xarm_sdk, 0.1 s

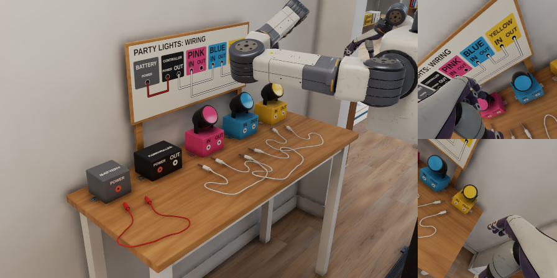R 376 -443 1110, 0 0 -100, 100 0 0, 96, tips 15 -12 123, 21 106 124, 4 106 125, -13 107 122, -28 104 102. L 554 -16 1147, 2 -2 -100, -100 -9 -2, 44, tips 15 -3 125, 16 -81 114, 6 -44 75, -10 -40 66, -21 -39 60. Base. Camera -232 1178 1519, 60 -68 -43, -75 -66 1
right.set_servo_cartesian([375.8, -442.5, 1110.3, 180.0, -0.1, 90.1])
right.set_gripper_position(850)
right.move_thumb(14.9, -12.0, 123.1)
right.move_index(21.1, 105.6, 124.2)
right.move_middle(3.9, 106.3, 125.3)
right.move_ring(-12.6, 106.7, 121.6)
right.move_little(-28.2, 104.4, 102.2)
left.set_servo_cartesian([554.2, -16.1, 1146.7, -178.8, -1.4, -85.1])
left.set_gripper_position(388)
left.move_thumb(15.3, -3.5, 124.6)
left.move_index(15.6, -80.8, 114.4)
left.move_middle(6.1, -43.9, 74.6)
left.move_ring(-9.9, -39.7, 66.5)
left.move_little(-21.2, -39.2, 59.6)
base.move(0.0, 0.0, 0.0)

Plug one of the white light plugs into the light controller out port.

right.set_servo_cartesian([376.4, -442.3, 1110.1, 180.0, -0.1, 90.0])
left.set_servo_cartesian([547.1, 11.5, 1113.8, -178.1, -3.3, -76.2])
left.set_gripper_position(278)
left.move_thumb(15.3, -13.5, 109.6)
left.move_index(16.6, -70.8, 107.4)
left.move_middle(6.2, -43.9, 74.5)
left.move_ring(-10.6, -40.3, 66.8)
left.move_little(-20.9, -38.8, 60.0)
